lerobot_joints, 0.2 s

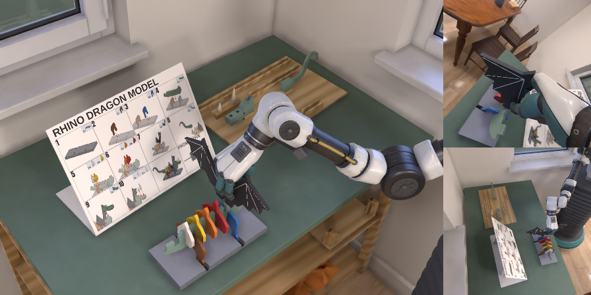R joints 48 -3 75 16 -88 -38, 651 -149 190, 10 -8 -99, 75 67 2, 3, tips 15 37 124, 23 55 125, 6 55 125, -10 42 56, -22 42 51. Torso joints 377. Base. Camera 682 698 1152, 0 -72 -70, -100 -3 3
{"j1.pos": 48.2, "j2.pos": -3.5, "j3.pos": 75.4, "j4.pos": 16.4, "j5.pos": -88.0, "j6.pos": -37.7, "grip.pos": 3, "thumb_x.pos": 15.1, "thumb_y.pos": 37.1, "thumb_z.pos": 124.2, "index_x.pos": 23.3, "index_y.pos": 55.4, "index_z.pos": 125.2, "middle_x.pos": 6.4, "middle_y.pos": 55.5, "middle_z.pos": 124.9, "ring_x.pos": -10.0, "ring_y.pos": 42.2, "ring_z.pos": 55.9, "little_x.pos": -22.0, "little_y.pos": 42.1, "little_z.pos": 50.6, "t1.pos": 377.0, "forward.pos": 0.0, "left.pos": 0.0, "turn_left.pos": 0.0}

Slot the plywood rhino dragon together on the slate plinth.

{"j1.pos": 46.6, "j2.pos": -3.9, "j3.pos": 77.2, "j4.pos": 15.7, "j5.pos": -86.9, "j6.pos": -38.7, "grip.pos": 0, "thumb_x.pos": 16.2, "thumb_y.pos": 50.5, "thumb_z.pos": 119.0, "index_x.pos": 22.3, "index_y.pos": 49.4, "index_z.pos": 123.2, "middle_x.pos": 5.7, "middle_y.pos": 49.5, "middle_z.pos": 122.2, "ring_x.pos": -10.0, "ring_y.pos": 43.2, "ring_z.pos": 55.9, "little_x.pos": -21.6, "little_y.pos": 42.1, "little_z.pos": 50.5, "t1.pos": 377.0, "forward.pos": 0.0, "left.pos": 0.0, "turn_left.pos": 0.0}
